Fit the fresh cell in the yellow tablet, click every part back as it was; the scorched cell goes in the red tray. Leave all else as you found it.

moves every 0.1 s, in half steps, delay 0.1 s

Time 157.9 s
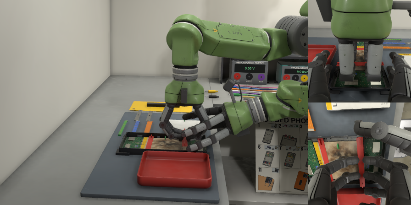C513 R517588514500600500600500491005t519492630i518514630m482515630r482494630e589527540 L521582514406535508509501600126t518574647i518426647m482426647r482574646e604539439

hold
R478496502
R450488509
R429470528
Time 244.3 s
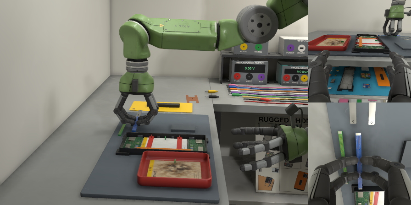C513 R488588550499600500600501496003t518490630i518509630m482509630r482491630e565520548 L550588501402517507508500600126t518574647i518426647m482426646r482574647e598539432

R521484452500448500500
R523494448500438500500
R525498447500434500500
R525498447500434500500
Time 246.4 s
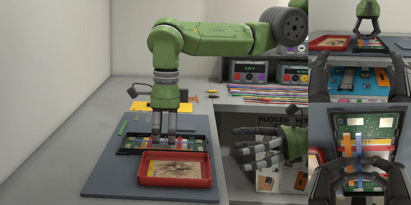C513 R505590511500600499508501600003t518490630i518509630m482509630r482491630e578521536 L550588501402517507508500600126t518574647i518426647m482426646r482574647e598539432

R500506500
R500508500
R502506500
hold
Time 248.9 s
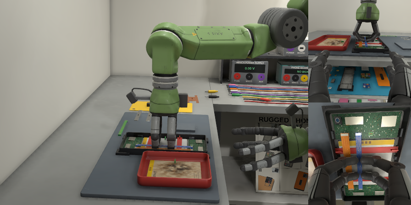C513 R505592511500600499509501600003t518490629i518509630m482510630r482491630e578522536 L550588501402517507508500600126t518574647i518426647m482426646r482574647e598539432

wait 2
R502498500t500501500i500498499m500498499r500502499
Rt500500499i500500499m500500499r500500499
Rt500499500i500501500m500501500r500499500
R502496500t500498500i500502500m500502500r500498500
R502494500t500497500i500503500m500503500r500497500
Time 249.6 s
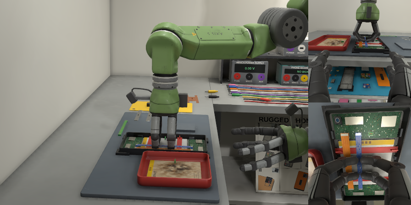C513 R505592511500600500509500600003t518490629i518510630m482510630r482491630e578521536 L550588501402517507508500600126t518574647i518426647m482426646r482574647e598539432

R502492500t500496500i500504500m500504500r500496500
R502486498m500502500r500496500
R502484498t500499500i500501500
R502492500i500501500m500501500
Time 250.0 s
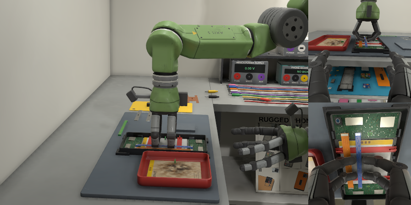C513 R505591511500600500508500600011t518486630i518513630m482513630r482487630e578521536 L550588501402517507508500600126t518574647i518426647m482426646r482574647e598539432

Rt500500501i500501501
Rm500501501
hold
hold
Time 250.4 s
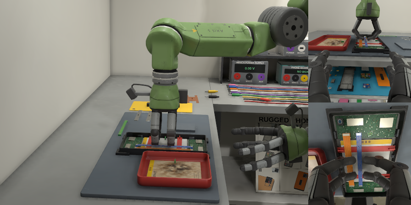C513 R505590511500600500508500600012t518486630i518514630m482514630r482486630e578521536 L550588501402517507508500600126t518574647i518426647m482426646r482574647e598539432

Rt500499500
R504498500
hold
hold
hold
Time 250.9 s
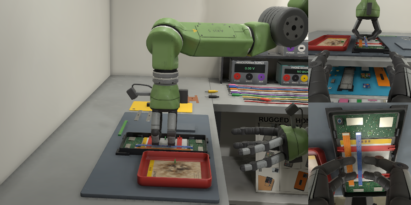C513 R505590511500600500508500600013t518485630i518514631m482515631r482486630e578521536 L550588501402516507508500600126t518574647i518426647m482426646r482574647e598539432

R494486514500504500500t500501500
R485474528500512500500
R475476539500532500500
R471490547500552500500
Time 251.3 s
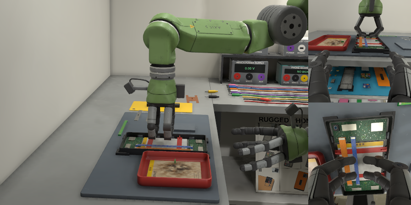C513 R503587515500600500515500599012t518486630i518514631m482515631r482486630e577520537 L550588501402517507508500600126t518574647i518426647m482426646r482574647e598539432

R467496553500562500500
R465498555500564500500
R465498555502566500500
R467498553502566500500
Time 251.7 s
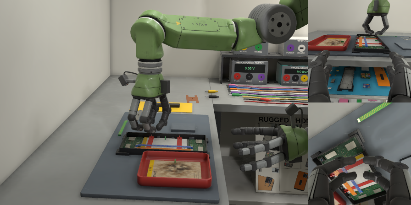C513 R495586526501600499556500583012t518486630i518514631m482515631r482486630e572519540 L550588501402517507508500600126t518574647i518426647m482426646r482574647e598539432

R467498553502566502500
R467498553500564502500
R465498555500564500500
R465498555502564500500
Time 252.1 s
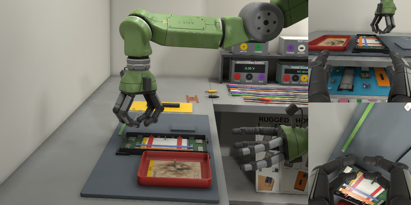C513 R488586537500600499588500548012t518486630i518514631m482515631r482486630e565518543 L550588501402517507508500600126t518574647i518426647m482426646r482574647e598539432

R465498553502564502500
R469500549502560502500
R471502547500548502500
R477508540500534500500
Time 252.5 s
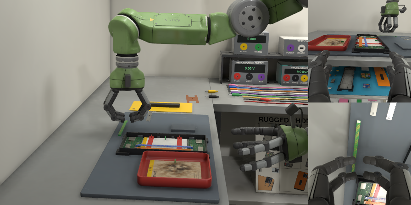C513 R480586548500600500600500505012t518486630i518514631m482515631r482486630e558516547 L550588501402517507508500600126t518574647i518426647m482426646r482574647e598539432

R485516526500520500500
R494520512
R498514504
hold
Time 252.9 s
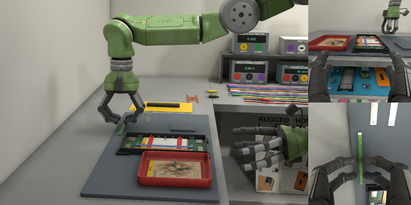C513 R477590553501600499600499492012t518486630i518514631m482515631r482486630e553514549 L550588501402517507508500600126t518574647i518426647m482426646r482574647e598539432

hold
hold
R506504498
R510510498
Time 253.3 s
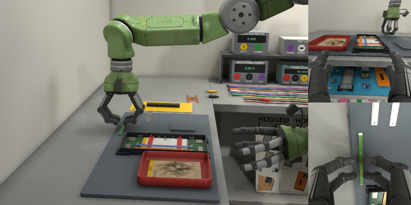C513 R477590553500600500600500493012t518486630i518514631m482515631r482486630e553514549 L550588501402516507508500600126t518574647i518426647m482426646r482574647e598539432

R508514498
R504512500
R502508500
hold
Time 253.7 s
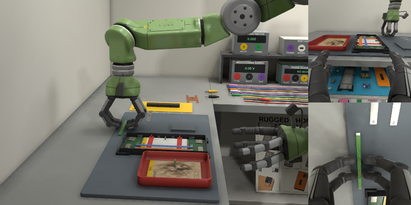C513 R478593553500600500600500493012t518486630i518514631m482515631r482486630e554515549 L550588501402517507508500600126t518574647i518426647m482426646r482574647e598539432

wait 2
Rt500505500i500495500m500495500r500504501
R502500500
Rt500504500i500495500m500495500r500505500
Rt500503500i500495500m500495500r500505500
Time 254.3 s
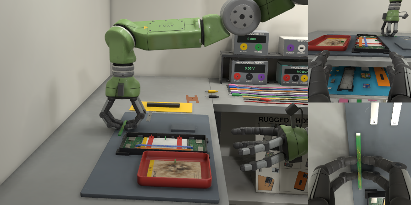C513 R478594553500600500600500493005t518490630i518511631m482511631r482488631e554515549 L550588501402517507508500600126t518574647i518426647m482426646r482574647e598539432

Rt500498500i500499500m500495500r500505500
Rt500500499i500497498m500497498r500503498
R504498500t500502498i500495497m500495497r500505497
R502494500
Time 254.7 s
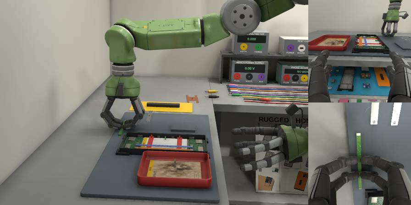C513 R478593553500600500600500493002t518490630i518509631m482508631r482491631e554515549 L550588501402516507508500600126t518574647i518426647m482426646r482574647e598539432

R502488500
R502482496i500496497r500505497
R510472488502496500500
R518464478502490500500
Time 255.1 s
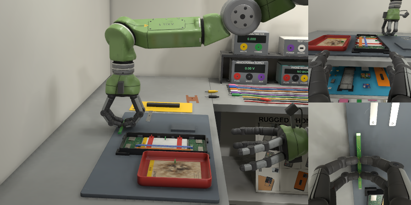C513 R478591552500600500600500493002t518490630i518508631m482508631r482491631e555515549 L550588501402517507508500600126t518574647i518426647m482426646r482574647e598539432

R529472467500470500500
R533486459500448500500
R537496453500436500500
R537498453500434498500
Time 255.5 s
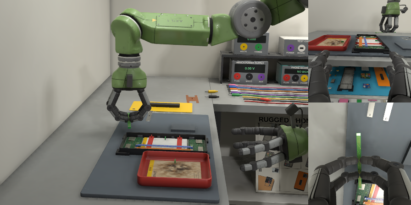C513 R483586546500600500599500514002t518490630i518508631m482508631r482491631e560517547 L550588501402516507508500600126t518574647i518426647m482426646r482574647e598539432

R537498453500434498500
R535498453498434500500
R537500453498434500500
R537500453500434498500
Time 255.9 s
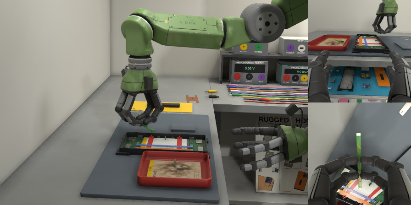C513 R491586537500600500581500558002t518490630i518508631m482508631r482491631e568519543 L550588501402517507508500600126t518574647i518426647m482426646r482574647e598539432

R537500453500434498500e526496487 Le500502500
R537500455500434500500e528494489 Le500504500
R537500457500436500500
R535500457500440500500
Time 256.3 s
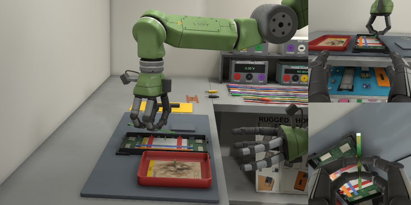C513 R498586527500600501545500589002t518490630i518508630m482508631r482491631e574519540 L550588501402516507508500600126t518574647i518426647m482426646r482574647e598539432

R531502459498450500500
R527508467498464498500
R519514476500482498500
R512518486500494500500
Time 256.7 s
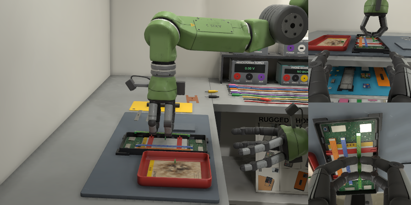C513 R505587519500600500510500599002t518490630i518508630m482508631r482491631e579520539 L550588501402516507508500600126t518574647i518426647m482426646r482574647e598539432

R506514494
hold
hold
hold
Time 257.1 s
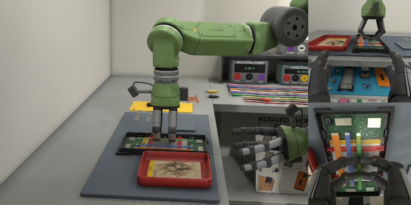C513 R506590517500600500507500600002t518490630i518508630m482508631r482491631e580521538 L550588501402517507508500600126t518574647i518426647m482426646r482574647e598539432

R502502500
R500506500
R500506500
R502506500
hold
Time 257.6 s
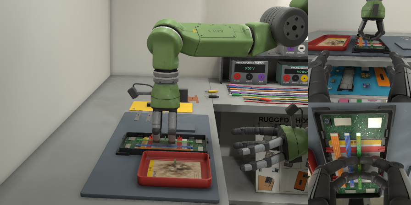C513 R506591516500600500508500600002t518490630i518508630m482508631r482491631e579521538 L550588501402517507508500600126t518574647i518426647m482426646r482574647e598539432

R502502500
hold
R502502500
R502502500
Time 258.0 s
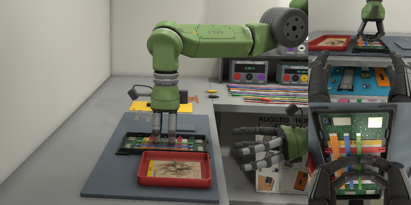C513 R506592517500600500508500600002t518491630i518508630m482508631r482491631e579521538 L550588501402517507508500600126t518574647i518426647m482426646r482574647e598539432

R502502500
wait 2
R502504500
R502508500
R504510500
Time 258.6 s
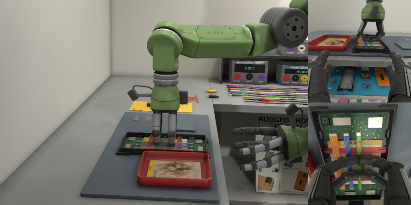C513 R506592517500600500508500600002t518491630i518508630m482508631r482491631e579521538 L550588501402516507508500600126t518574647i518426647m482426646r482574647e598539432

R504514500i500496498
R504518502500500498500
R504520502i500496499m500495498
R504522500r500504498
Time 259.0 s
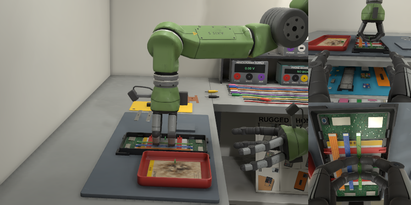C513 R506592517500600500508500600001t518491629i518508630m482508630r482491630e579521538 L550588501402516507508500600126t518574647i518426647m482426646r482574647e598539432

R504524500
hold
R504520502
R504510500
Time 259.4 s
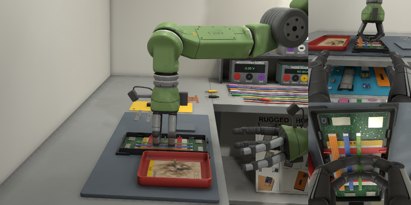C513 R506593517500600500508500600001t518491629i518509629m482509629r482491629e579522538 L550588501402516507508500600126t518574647i518426647m482426646r482574647e598539432

R504500500
R502498500
hold
hold
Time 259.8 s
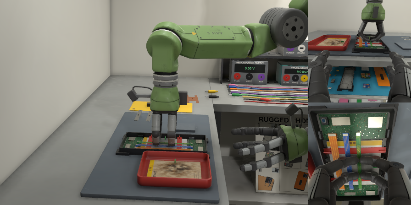C513 R506592517501600500508500600001t518491630i518508630m482508630r482491630e579522538 L550588501402517507508500600126t518574647i518426647m482426646r482574647e598540432

Ri500497498m500497498r500504498
R502498498t500501499i500499499m500499499r500501499
Rt500499500i500501500m500501500r500499500
Rt500498500i500501500m500501500r500498500
